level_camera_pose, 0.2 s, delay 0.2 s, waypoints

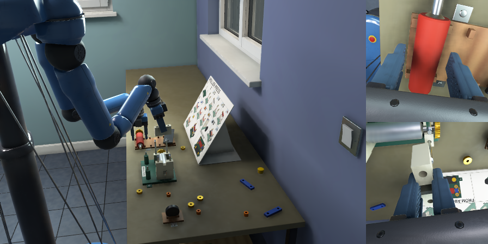R -113 679 1417, 24 97 6, -25 0 97, 19. L -253 824 1622, 0 100 1, 99 0 15, 57. Base. Camera 868, -1 42 91, 100 3 0
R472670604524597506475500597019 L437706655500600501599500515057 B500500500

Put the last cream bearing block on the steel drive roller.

R468675606525597504484500599009
